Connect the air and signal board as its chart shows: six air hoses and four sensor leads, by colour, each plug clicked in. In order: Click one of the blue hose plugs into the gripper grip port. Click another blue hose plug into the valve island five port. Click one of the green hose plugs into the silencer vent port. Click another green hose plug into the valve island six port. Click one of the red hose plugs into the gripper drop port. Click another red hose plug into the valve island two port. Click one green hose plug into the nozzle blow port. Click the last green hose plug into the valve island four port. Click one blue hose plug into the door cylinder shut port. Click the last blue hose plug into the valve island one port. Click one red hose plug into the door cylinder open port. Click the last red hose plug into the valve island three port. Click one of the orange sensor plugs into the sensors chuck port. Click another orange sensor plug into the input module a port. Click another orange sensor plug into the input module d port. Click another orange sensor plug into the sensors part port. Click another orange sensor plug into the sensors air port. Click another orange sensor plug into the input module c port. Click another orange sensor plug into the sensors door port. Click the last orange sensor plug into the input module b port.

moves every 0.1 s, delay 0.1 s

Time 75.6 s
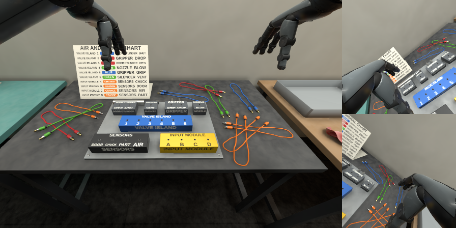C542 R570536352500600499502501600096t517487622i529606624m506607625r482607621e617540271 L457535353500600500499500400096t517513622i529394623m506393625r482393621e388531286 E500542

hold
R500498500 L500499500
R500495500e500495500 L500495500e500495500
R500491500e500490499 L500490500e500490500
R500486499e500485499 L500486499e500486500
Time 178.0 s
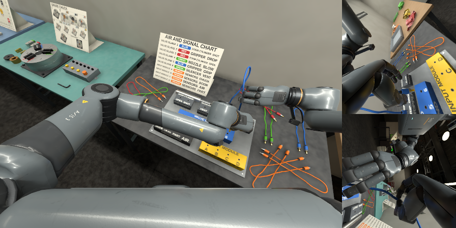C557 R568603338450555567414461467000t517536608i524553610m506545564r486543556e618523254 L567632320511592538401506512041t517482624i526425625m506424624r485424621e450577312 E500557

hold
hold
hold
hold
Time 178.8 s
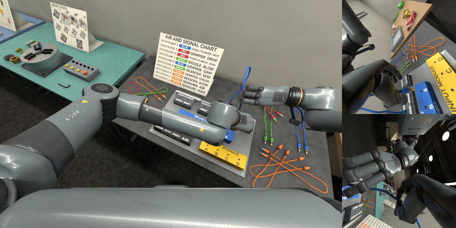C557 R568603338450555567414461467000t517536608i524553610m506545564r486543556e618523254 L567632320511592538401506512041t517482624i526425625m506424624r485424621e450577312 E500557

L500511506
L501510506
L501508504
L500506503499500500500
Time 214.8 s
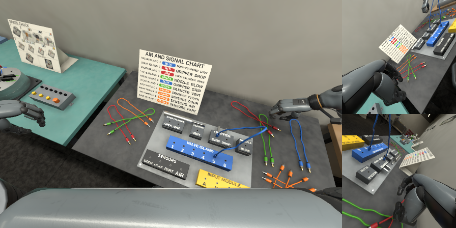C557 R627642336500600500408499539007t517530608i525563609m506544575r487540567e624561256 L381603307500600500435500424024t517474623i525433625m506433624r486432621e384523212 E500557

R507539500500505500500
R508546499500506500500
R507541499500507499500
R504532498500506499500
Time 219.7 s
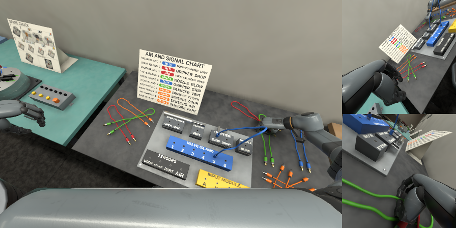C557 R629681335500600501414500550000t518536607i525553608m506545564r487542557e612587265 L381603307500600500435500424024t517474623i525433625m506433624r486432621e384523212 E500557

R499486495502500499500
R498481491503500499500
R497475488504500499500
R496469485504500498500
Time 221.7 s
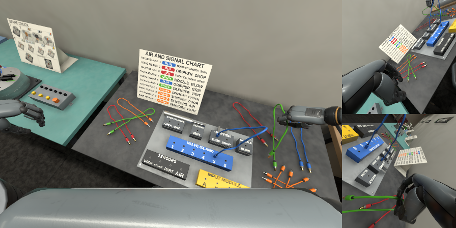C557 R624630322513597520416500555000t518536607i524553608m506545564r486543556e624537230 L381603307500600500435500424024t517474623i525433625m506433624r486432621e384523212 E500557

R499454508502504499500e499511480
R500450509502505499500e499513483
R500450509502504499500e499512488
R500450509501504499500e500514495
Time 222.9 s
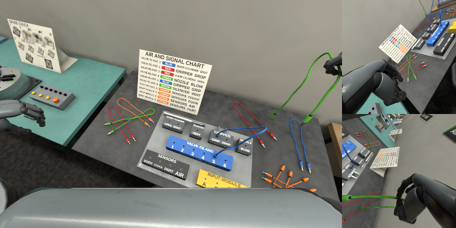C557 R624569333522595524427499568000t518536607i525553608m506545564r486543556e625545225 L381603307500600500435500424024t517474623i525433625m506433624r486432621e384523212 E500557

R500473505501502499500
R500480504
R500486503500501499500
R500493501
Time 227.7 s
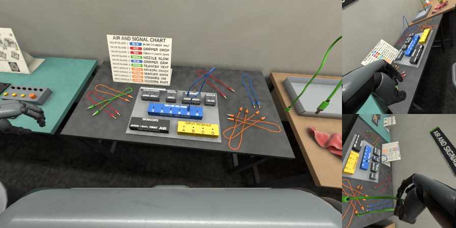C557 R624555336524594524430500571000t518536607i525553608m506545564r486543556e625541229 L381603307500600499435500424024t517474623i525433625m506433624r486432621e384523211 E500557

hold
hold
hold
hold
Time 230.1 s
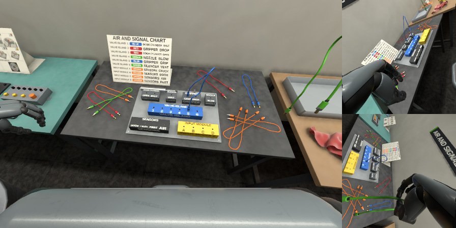C557 R624555336524594525430500571000t518536607i525553608m506545564r486543556e625541229 L381603307500600500435500424024t517474623i525433625m506433624r486432621e384523212 E500557

hold
hold
hold
hold
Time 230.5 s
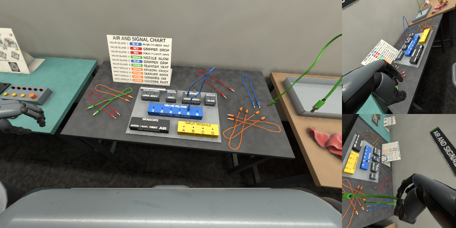C557 R624555336524594525430500571000t518536607i525553608m506545564r486543556e625541229 L381603307500600500435500424024t517474623i525433625m506433624r486432621e384523212 E500557

hold
hold
hold
hold
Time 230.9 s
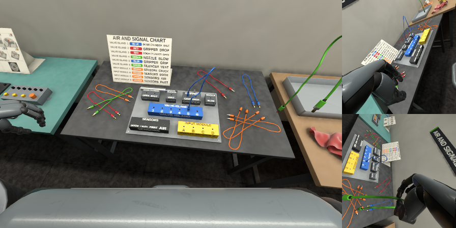C557 R624555336524594525430500571000t518536607i525553608m506545564r486543556e625541229 L381603307500600500435500424024t517474623i525433625m506433624r486432621e384523212 E500557

hold
hold
hold
hold
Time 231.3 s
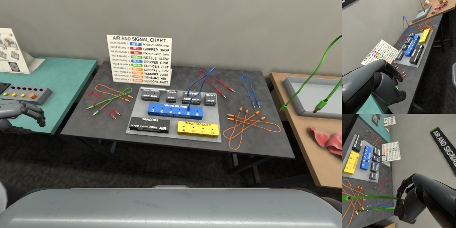C557 R624555336524594525430500571000t518536607i525553608m506545564r486543556e625541229 L381603307500600500435500424024t517474623i525433625m506433624r486432621e384523212 E500557

hold
hold
hold
hold
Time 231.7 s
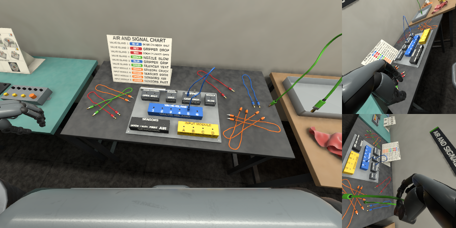C557 R624555336524594525430500571000t518536607i525553608m506545564r486543556e625541229 L381603307500600500435500424024t517474623i525433625m506433624r486432621e384523212 E500557

hold
hold
hold
hold
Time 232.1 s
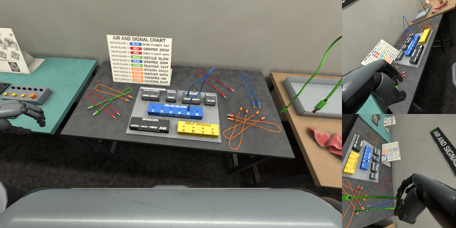C557 R624555336524594525430500571000t518536607i525553608m506545564r486543556e625541229 L381603307500600500435500424024t517474623i525433625m506433624r486432621e384523212 E500557

hold
hold
hold
hold
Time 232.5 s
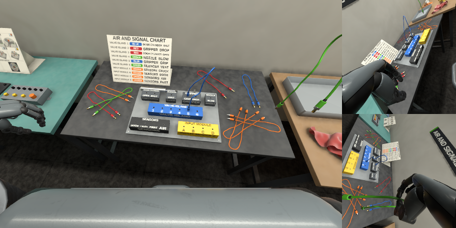C557 R624555336524594525430500571000t518536607i525553608m506545564r486543556e625541229 L381603307500600500435500424024t517474623i525433625m506433624r486432621e384523212 E500557

hold
hold
hold
hold
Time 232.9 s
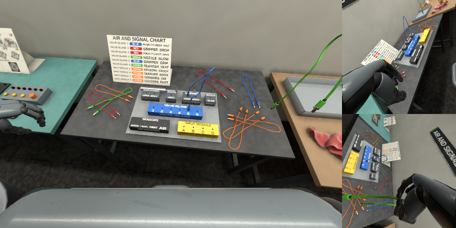C557 R624555336524594525430500571000t518536607i525553608m506545564r486543556e625541229 L381603307500600500435500424024t517474623i525433625m506433624r486432621e384523212 E500557

hold
hold
hold
hold
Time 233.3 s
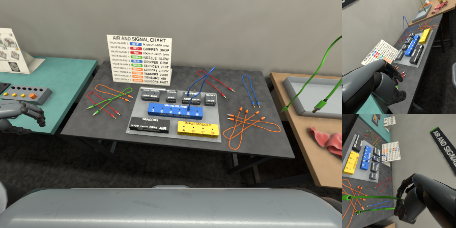C557 R624555336524594525430500571000t518536607i525553608m506545564r486543556e625541229 L381603307500600500435500424024t517474623i525433625m506433624r486432621e384523212 E500557

hold
hold
hold
hold
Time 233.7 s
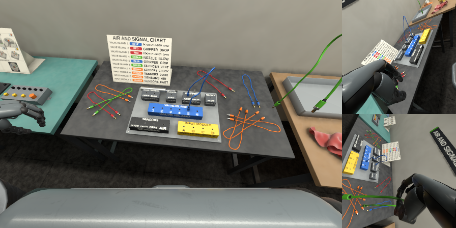C557 R624555336524594525430500571000t518536607i525553608m506545564r486543556e625541229 L381603307500600500435500424024t517474623i525433625m506433624r486432621e384523212 E500557

hold
hold
hold
hold
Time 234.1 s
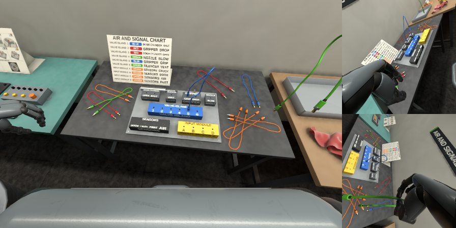C557 R624555336524594525430500571000t518536607i525553608m506545564r486543556e625541229 L381603307500600500435500424024t517474623i525433625m506433624r486432621e384523212 E500557

hold
hold
hold
hold
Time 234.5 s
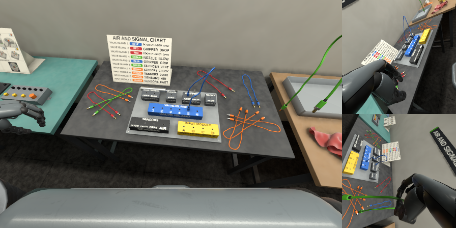C557 R624555336524594525430500571000t518536607i525553608m506545564r486543556e625541229 L381603307500600500435500424024t517474623i525433625m506433624r486432621e384523212 E500557

hold
hold
hold
hold
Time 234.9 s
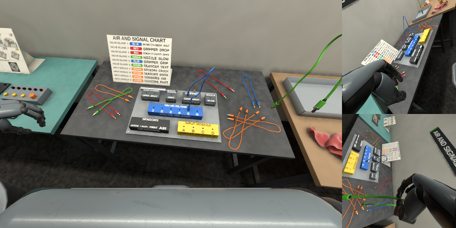C557 R624555336524594525430500571000t518536607i525553608m506545564r486543556e625541229 L381603307500600500435500424024t517474623i525433625m506433624r486432621e384523212 E500557

hold
hold
hold
hold
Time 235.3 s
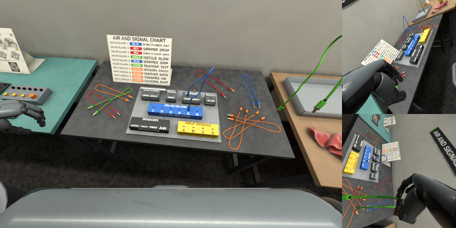C557 R624555336524594525430500571000t518536607i525553608m506545564r486543556e625541229 L381603307500600500435500424024t517474623i525433625m506433624r486432621e384523212 E500557

hold
hold
hold
hold
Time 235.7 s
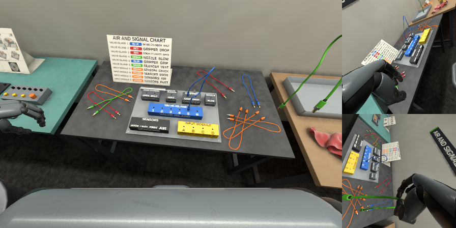C557 R624555336524594525430500571000t518536607i525553608m506545564r486543556e625541229 L381603307500600500435500424024t517474623i525433625m506433624r486432621e384523212 E500557

hold
hold
hold
hold
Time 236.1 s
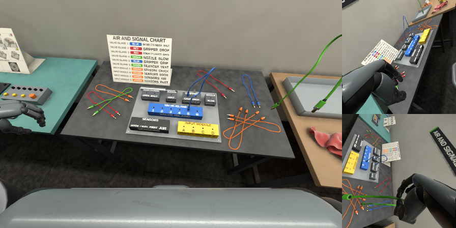C557 R624555336524594525430500571000t518536607i525553608m506545564r486543556e625541229 L381603307500600500435500424024t517474623i525433625m506433624r486432621e384523212 E500557

hold
hold
hold
hold
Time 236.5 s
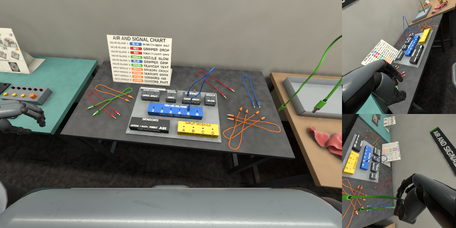C557 R624555336524594525430500571000t518536607i525553608m506545564r486543556e625541229 L381603307500600500435500424024t517474623i525433625m506433624r486432621e384523212 E500557

hold
hold
hold
hold
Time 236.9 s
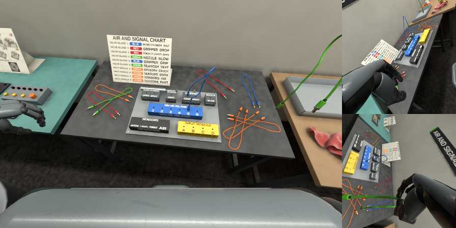C557 R624555336524594525430500571000t518536607i525553608m506545564r486543556e625541229 L381603307500600500435500424024t517474623i525433625m506433624r486432621e384523212 E500557

hold
hold
hold
hold
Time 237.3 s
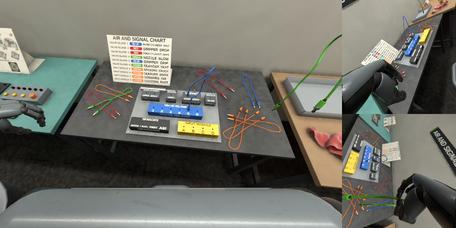C557 R624555336524594525430500571000t518536607i525553608m506545564r486543556e625541229 L381603307500600500435500424024t517474623i525433625m506433624r486432621e384523212 E500557

hold
hold
hold
hold
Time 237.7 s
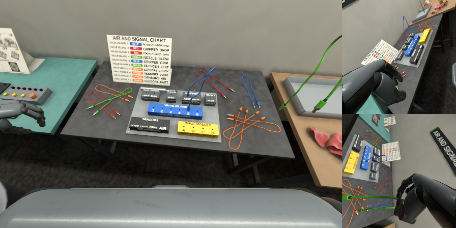C557 R624555336524594525430500571000t518536607i525553608m506545564r486543556e625541229 L381603307500600500435500424024t517474623i525433625m506433624r486432621e384523212 E500557

hold
hold
hold
hold
